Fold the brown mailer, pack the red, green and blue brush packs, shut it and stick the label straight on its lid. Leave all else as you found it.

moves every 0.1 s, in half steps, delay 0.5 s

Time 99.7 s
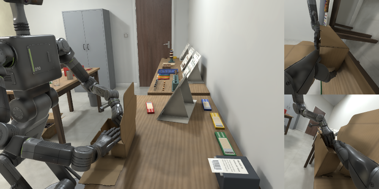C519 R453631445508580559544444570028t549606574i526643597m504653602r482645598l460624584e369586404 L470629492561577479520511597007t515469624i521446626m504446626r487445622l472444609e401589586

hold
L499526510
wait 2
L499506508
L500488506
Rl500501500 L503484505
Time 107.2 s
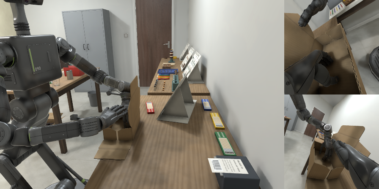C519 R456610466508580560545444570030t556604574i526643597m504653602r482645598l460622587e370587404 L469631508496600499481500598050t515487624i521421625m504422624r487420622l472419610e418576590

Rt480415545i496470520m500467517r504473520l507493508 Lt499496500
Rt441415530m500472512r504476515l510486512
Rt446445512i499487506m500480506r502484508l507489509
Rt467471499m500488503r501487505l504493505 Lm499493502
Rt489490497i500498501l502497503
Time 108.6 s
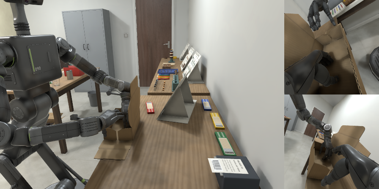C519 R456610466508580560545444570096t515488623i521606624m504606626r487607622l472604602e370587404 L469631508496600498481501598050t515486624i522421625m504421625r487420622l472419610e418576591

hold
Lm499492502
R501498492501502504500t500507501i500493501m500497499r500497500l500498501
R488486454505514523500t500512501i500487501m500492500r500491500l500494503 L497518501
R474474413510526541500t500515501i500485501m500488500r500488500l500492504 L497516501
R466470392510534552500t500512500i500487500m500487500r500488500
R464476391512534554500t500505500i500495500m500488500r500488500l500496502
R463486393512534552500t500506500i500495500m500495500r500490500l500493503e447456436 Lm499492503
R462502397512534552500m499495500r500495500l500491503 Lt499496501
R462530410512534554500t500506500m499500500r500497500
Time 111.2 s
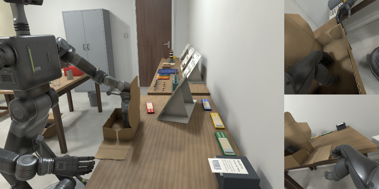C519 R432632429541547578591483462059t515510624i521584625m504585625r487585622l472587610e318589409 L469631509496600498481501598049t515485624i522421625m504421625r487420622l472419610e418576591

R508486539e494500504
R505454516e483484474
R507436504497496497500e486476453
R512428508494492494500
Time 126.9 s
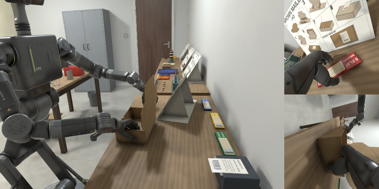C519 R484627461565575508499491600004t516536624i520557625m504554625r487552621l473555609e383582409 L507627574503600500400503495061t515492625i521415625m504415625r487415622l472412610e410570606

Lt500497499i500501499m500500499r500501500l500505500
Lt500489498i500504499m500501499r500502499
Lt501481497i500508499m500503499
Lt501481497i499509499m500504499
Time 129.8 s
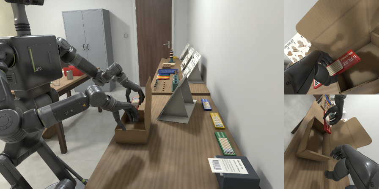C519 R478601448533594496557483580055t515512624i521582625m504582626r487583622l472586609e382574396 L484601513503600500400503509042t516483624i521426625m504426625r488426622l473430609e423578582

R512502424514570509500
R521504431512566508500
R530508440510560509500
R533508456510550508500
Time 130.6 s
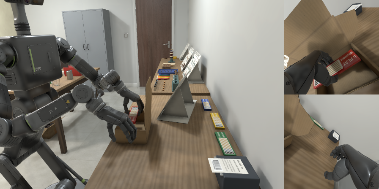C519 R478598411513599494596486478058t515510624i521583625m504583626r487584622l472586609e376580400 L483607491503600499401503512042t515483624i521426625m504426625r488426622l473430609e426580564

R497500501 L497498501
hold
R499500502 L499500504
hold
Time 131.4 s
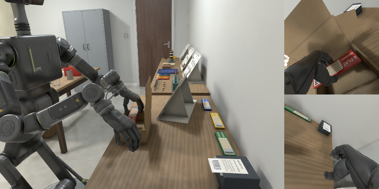C519 R482600405508600496589491454058t515510624i521583625m504583626r487584622l472586609e383579404 L483607491503600499401503512042t515484625i521426625m504426625r488426621l473430609e426581565

L500510500500502500500
L503526499
L500546500
L497562501
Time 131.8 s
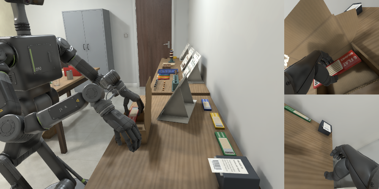C519 R482600405508600496589491454058t515510624i521583625m504583626r487584622l472586609e383579404 L483607492503600499401503512042t514484624i521426625m504426625r487426622l473430609e426581565

L497570501
L499570502
L499558502
L497544501t501485498i500508499m500505499r500502500
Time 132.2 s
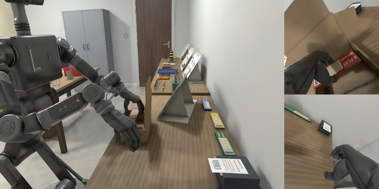C519 R482600405508600496589491454058t515510624i521583625m504583626r487584622l472586609e383579404 L484610491503600499401503513042t514483624i521426625m504426625r487426622l473430609e425581565

L498522499t500495500i500503500m500502500r500501500
Lt500501500i500499500m500499500r500499500l500499500
Lt500501500i500499500r500498500l500498500
Lt500501500i500498500m500498500r500497500l500497500
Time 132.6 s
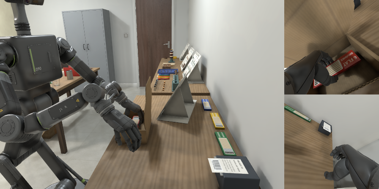C519 R482600405508600496589491454058t515510624i521583625m504583626r487584622l472586609e383579404 L484624491502600499401503513042t514483624i521426625m504426625r487426622l473430609e421585565

Lt500502500i500498500m500497500r500497500l500497500
Lt500505500i500494500m500494500r500494500l500493500
Lt500508500i500491500m500491500r500492500l500485500
Lt500508500
L499498502t500503500m500497500
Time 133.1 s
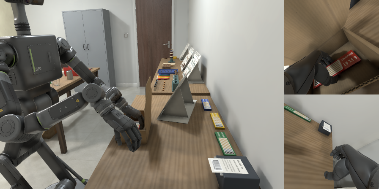C519 R482600405508600496589491454058t515510624i521583625m504583626r487584622l472586609e383579404 L484630491503600499401503513046t515486625i521425626m504425626r487424622l473429609e419586564

Lt501499500
Lt501497500
hold
Lt500498500
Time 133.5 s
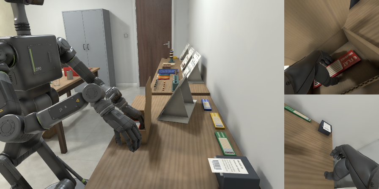C519 R482600405508600496589491454058t515510624i521583625m504583626r487584622l472586609e383579404 L484630491503600499401503513060t514492625i521417626m504417626r487417622l473417609e419586564

hold
L499494502
L497472501e513490506
L497448501
L499434502
L499430504500502500500t500498500i500502500m500503500r500503500l500503500
L496410524496506499500t500496500i500504500m500505500r500505500l500505500
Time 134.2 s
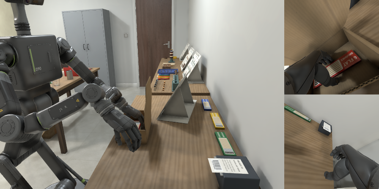C519 R482600405508600496589491454058t515510624i521583625m504583626r487584622l472586609e383579404 L484630491503600499401503513061t515491625i521415626m504415626r487415622l473413609e419586564

L496396549492510499500m500505500r500505500l500505500
L494406589490514499500t500496500i500504500m500505500r500505500l500504500
L493432618490514499500t500496500i500504500e480460626
L491458636489514501500
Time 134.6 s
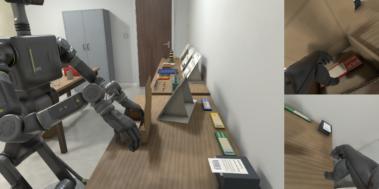C519 R482600405508600496589491454058t515510624i521583625m504583626r487584622l472586609e383580404 L484620491503600499401503513061t515491625i521415626m504416626r487415622l473413609e422584566

R499498502 L491476638489514501500t500496499i500503499m500502499
L489488635490514499500t500499500i500501500m500500499
L491496630490514499500
L493502618490512499500m500499500
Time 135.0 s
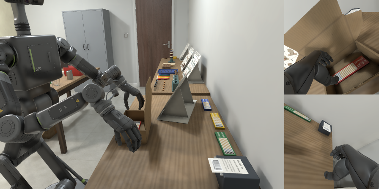C519 R482600405508600496589492454058t515510624i521583625m504583626r487584622l472586609e383579404 L483601504504600493402505521051t515487625i521420626m504422626r487421622l473419609e423579577

L494504601492510499500
L495500559
hold
L498498499
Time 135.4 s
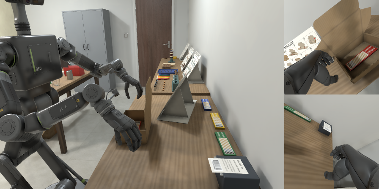C519 R483600406508600496589491455058t515510624i521583625m504583626r487584622l472586609e383579404 L481596533503599485405508530045t515483624i521423625m504423625r487422622l473420609e412568607

L499498497500500500500
hold
hold
hold
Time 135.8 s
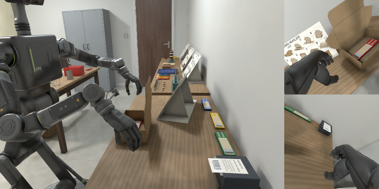C519 R482600406508600496589491454058t515510624i521583625m504583626r487584622l472586609e384579404 L480597550503598480407510536046t515484625i521423626m504423625r487422622l473420609e400551623

hold
L497498495
hold
L497496497
hold
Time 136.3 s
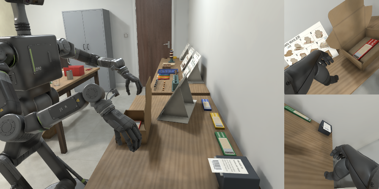C519 R483600406508600496589491454058t515510624i521583625m504583626r487584622l472586609e384579404 L480597550503598480407510536046t515484625i521423626m504423625r487422622l473420609e400551624

hold
hold
B502499502
B510498507
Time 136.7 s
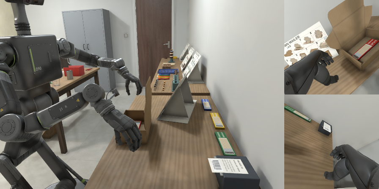C519 R483600406508600496589491454058t515510624i521583625m504583626r487584622l472586609e384579404 L480597550503598480407510536046t515484625i521423626m504423625r487422622l473420609e400551623

B520495514
B531493521
B541491528
L508502494 B548489533
B553488537
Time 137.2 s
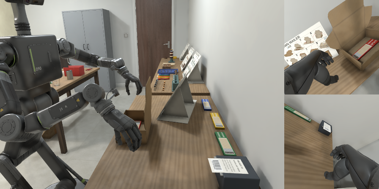C519 R483600406508600496589491455058t515510624i521583625m504583626r487584622l472586609e384579404 L480597550503598480407510535046t515484625i521423626m504423625r487422622l473420609e400551623

B557488540
B558488541
B558487540
B556487539
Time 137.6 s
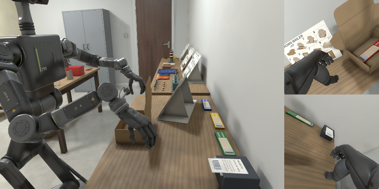C519 R500599408508600496591491460058t515510624i521583625m504583626r487584622l472586609e402579400 L488597552504598480405510530046t515484625i521423626m504423625r487422622l473420609e405552620

B552489536
B545490532
B537492526
B527494519
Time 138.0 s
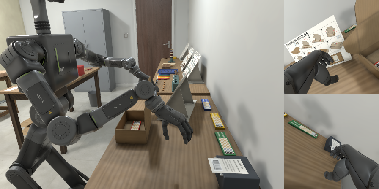C519 R533600415508600497595491471058t515510624i521583625m504583626r487584622l472586609e435579396 L504597556506598481402510518046t515484625i521423626m504423625r487422622l473420609e412551615

B517496512
hold
hold
hold
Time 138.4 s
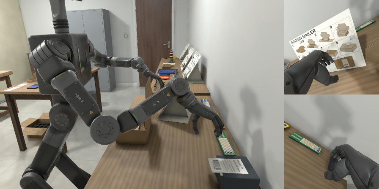C519 R563600425508600498598492482058t515510624i521583625m504583626r487584622l472586609e468579395 L519597562508598482401510507046t515484625i521423626m504423625r487422622l473420609e420551610

hold
hold
hold
hold
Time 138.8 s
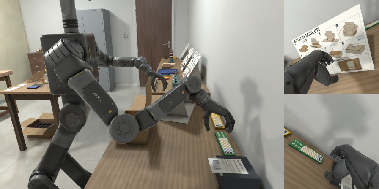C519 R573600430508600499599492486058t515510624i521583625m504583626r487584622l472586609e479579396 L523597565509598482401510503046t515484625i521423626m504423625r487422622l473420609e423550609

hold
hold
R521502532
R548510566
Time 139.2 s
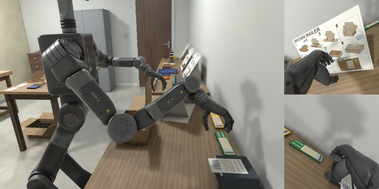C519 R572600430509600499599491486058t515510624i521583625m504583626r487584622l472586609e479579396 L523597565509598482401510503046t515484625i521423626m504423625r487422622l473420609e423551609

R561522583
R560534581
R550550565
R541562547
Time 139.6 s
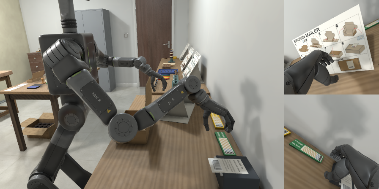C519 R572600430508600499599491486058t515510624i521583625m504583626r487584622l472586609e479579396 L523597565509598482401510503046t515484625i521423626m504423625r487422622l473420609e423551609

R529568526
R518560510
R506538502
hold
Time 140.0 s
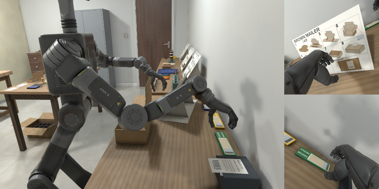C519 R584605445508600499599492486058t515510624i521583625m504583626r487584622l472586609e488575411 L523597565509598482401510503046t515484625i521423626m504423625r487422622l473420609e423551609

hold
R499498497
hold
R499502497
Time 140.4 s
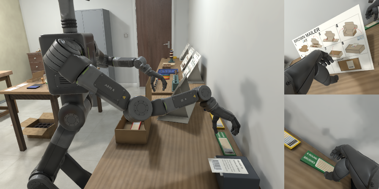C519 R591618453508600499599492486058t515510624i521583625m504583626r487584622l472586609e491572421 L523597565509598482401510503046t515484625i521423626m504423625r487422622l473420609e423551609

R497524497
R496548494500498500500
R497550497
R499536497
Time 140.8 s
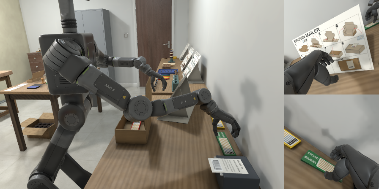C519 R591620453508600499599491486058t515510624i521583625m504583626r487584622l472586609e491573422 L523597565509598482401510503046t515484625i521423626m504423625r487422622l473420609e423551609

R499518497
hold
hold
Rt500507500i500494500m500494500r500494500l500495500
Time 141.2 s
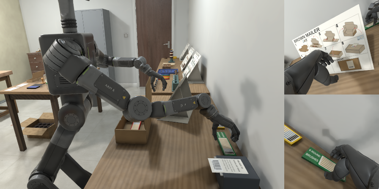C519 R591627452508600498599492487058t515510624i521583625m504583626r487584622l472586609e491573423 L523597565509598482401510503046t515484625i521423626m504423625r487422622l473420609e423551609

Rt500512500i500489500m500489500r500489500l500489500
Rt500505500i500498500m500499500r500494500l500494500
Rt501510499i500497500m500499499r500495500l500495500
Rt501516497i499494499m500498498
Rt501519497i499491499m500495499r500497499
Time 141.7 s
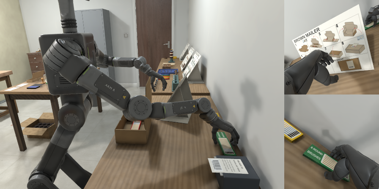C519 R591631452508600499599492487058t515510624i521583625m504583626r487584622l472586609e491573424 L523597565509598482401510503046t515484625i521423626m504423625r487422622l473420609e423551609

Rt501518496i500489498m500494499r501496499
Rl500498500
hold
hold
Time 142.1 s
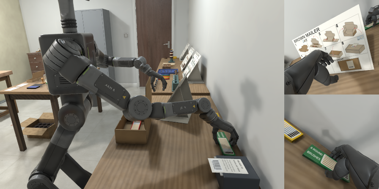C519 R591631452508600499599492487046t515517624i521578625m504578625r487576622l472577609e491573424 L523597565509598482401510503046t515484625i521423626m504423625r487422622l473420609e423551609

Rt500518496
hold
hold
hold
hold
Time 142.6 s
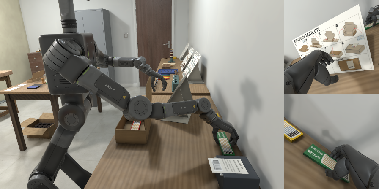C519 R591631452508600499599491487043t516519624i521576625m504577625r488576622l472574609e491573424 L523597565509598482401510503046t515484625i521423626m504423625r487422622l473420609e423551609

hold
R499496497
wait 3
R496476499t499518496
R490454497
R478428491
R462412481e481518448
R449410464e476518433
R438420446
R434436432
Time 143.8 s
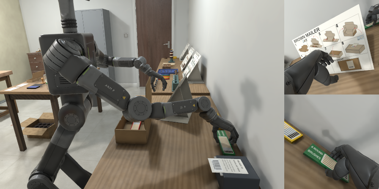C519 R591628452509600499599491487043t516519624i521576625m504577625r488575622l472574609e491573423 L523597565509598482401510503046t515484625i521423626m504423625r487422622l473420609e423551609

R433448421
R438460419
R440470419
R443478422
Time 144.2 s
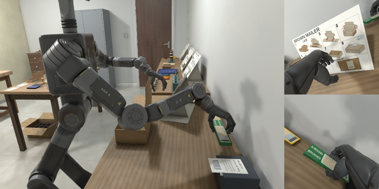C519 R582611447509600498599491487042t515519624i521576625m504577625r488575622l472574609e487577413 L523597565509598482401510503046t515484625i521423626m504423625r487422622l473420609e423551609

R451484431
R472490457
R490496484
R499498497
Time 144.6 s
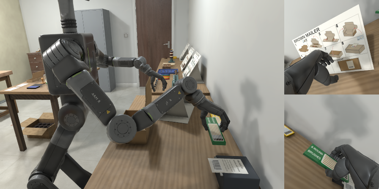C519 R569600431509600499599491487042t515519624i521576625m504577625r488575622l472574609e478581397 L523597565509598482401510503046t515484625i521423626m504423625r487422622l473420609e423551609

hold
hold
hold
B497501499
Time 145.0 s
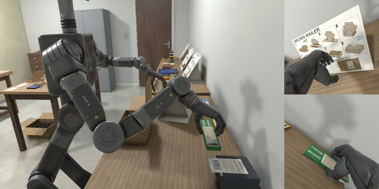C519 R560598420509600499599491487042t515519624i521576625m504577625r488575622l472574609e470581386 L523597565509598482401510503046t515484625i521423626m504423625r487422622l473420609e423551609

B489503495
B477507489
B465511483
B455514479
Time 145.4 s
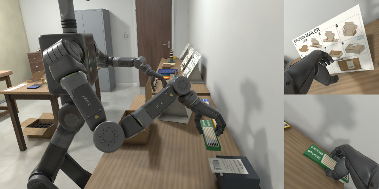C519 R561598420508600499599491487042t515519624i521576625m504577625r488575622l472574609e470581386 L523597565509598482401510503046t515484625i521423626m504423625r487422622l473420609e423551609

B448515476
B443517474
B442518473
B442518473
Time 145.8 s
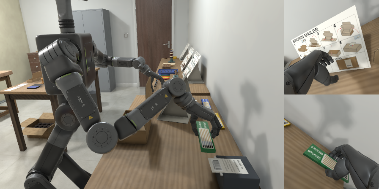C519 R553599418508600499598492485042t515519624i521576625m504577625r488575622l472574609e463581386 L519597564508598482401509506046t515484625i521423626m504423625r487422622l473420609e420551610

B446517474
B452515477
B459513480
Rt501518497r499497500 B470509486
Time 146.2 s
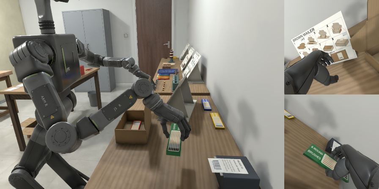C519 R523598414508600498597491477042t515519624i521576625m504577625r488575622l472574609e434581388 L500597562507598482401510513046t515484625i521423626m504423625r487422622l473420609e407551615

B482506491
B493502497
hold
hold
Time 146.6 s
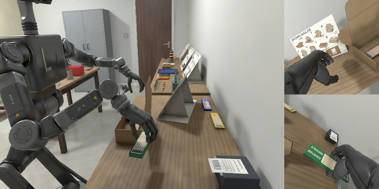C519 R494597412508600497595491470042t515519624i521576625m504577625r488575622l472574609e403581393 L482597562506598481403510520046t515484625i521423626m504423625r487422622l473420609e394551621

hold
hold
hold
hold
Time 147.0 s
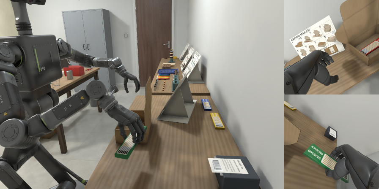C519 R486597412508600497594491468043t515519624i521576625m504577625r487575622l472574609e391581396 L478597562506598481403510523046t515484625i521423626m504423625r487422622l473420609e389552624

hold
hold
R466500533500496500500
R434500573500494500500
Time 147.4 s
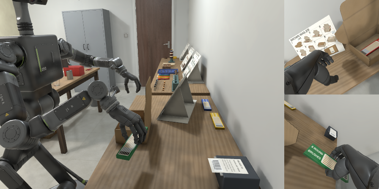C519 R487598412508600497594491468043t515519624i521576625m504577625r487575622l472574609e391581396 L478597561505598481403510523046t515484625i521423626m504423625r487422622l473420609e389551624

R437500603500492500500
R459498619500492500500
R481500628500492500500
R493504630502492501500
